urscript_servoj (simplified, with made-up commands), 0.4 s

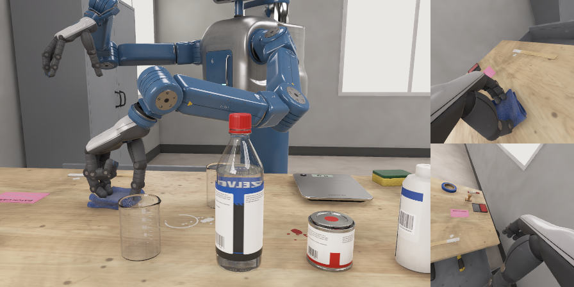R joints 86 30 -67 103 56 -97 64, 777 -64 1225, 0 0 -100, 100 0 0, 136, tips 21 -15 175, 30 148 177, 6 149 178, -18 150 173, -40 147 146. L joints 50 40 -28 63 78 -79 -55, 858 439 932, 1 -1 -100, -54 84 -1, 56, tips 21 -28 176, 33 -105 178, 9 -105 178, -14 -57 94, -30 -55 85. Torso joints 435. Camera 1197 1218 1199, -62 -76 -18, -77 63 0
right: servoj([1.4962, 0.5227, -1.1628, 1.8032, 0.9701, -1.6973, 1.1100])
right: rq_move(0)
right: set_thumb([0.021, -0.015, 0.175])
right: set_index([0.030, 0.148, 0.177])
right: set_middle([0.006, 0.149, 0.178])
right: set_ring([-0.018, 0.150, 0.173])
right: set_little([-0.040, 0.147, 0.146])
left: servoj([0.8659, 0.6982, -0.4866, 1.1024, 1.3647, -1.3857, -0.9645])
left: rq_move(150)
left: set_thumb([0.021, -0.028, 0.176])
left: set_index([0.033, -0.105, 0.178])
left: set_middle([0.009, -0.105, 0.178])
left: set_ring([-0.014, -0.057, 0.094])
left: set_little([-0.030, -0.055, 0.085])
set_torso([0.435])

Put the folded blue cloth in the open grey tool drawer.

right: servoj([1.4964, 0.5216, -1.1630, 1.8014, 0.9701, -1.6970, 1.1093])
left: servoj([0.8641, 0.6971, -0.4886, 1.1014, 1.3614, -1.3840, -0.9648])
left: rq_move(170)
left: set_thumb([0.021, -0.034, 0.176])
left: set_index([0.033, -0.099, 0.178])
left: set_middle([0.009, -0.101, 0.178])
